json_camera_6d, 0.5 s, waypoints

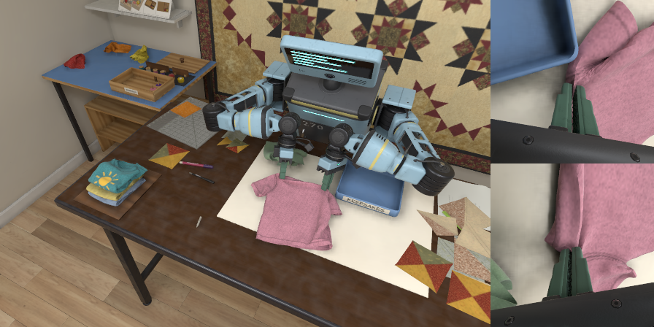R 144 44 1236, -8 91 40, -9 40 -91, 2. L 297 86 1183, -14 88 45, -75 21 -63, 4. Base. Camera 900, -1 -74 -68
{"right": {"position": [0.144, 0.044, 1.236], "rotation": [0.993, 0.110, -0.048, -0.088, 0.397, -0.914], "gripper": 0.002}, "left": {"position": [0.297, 0.086, 1.183], "rotation": [0.647, 0.426, -0.632, -0.750, 0.206, -0.629], "gripper": 0.004}, "base": [0.000, 0.000, 0.000]}

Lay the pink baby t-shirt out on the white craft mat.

{"right": {"position": [0.142, 0.044, 1.237], "rotation": [0.993, 0.112, -0.048, -0.089, 0.399, -0.913], "gripper": 0.022}, "left": {"position": [0.296, 0.086, 1.184], "rotation": [0.649, 0.422, -0.633, -0.748, 0.206, -0.631], "gripper": 0.022}, "base": [0.000, 0.000, 0.000]}
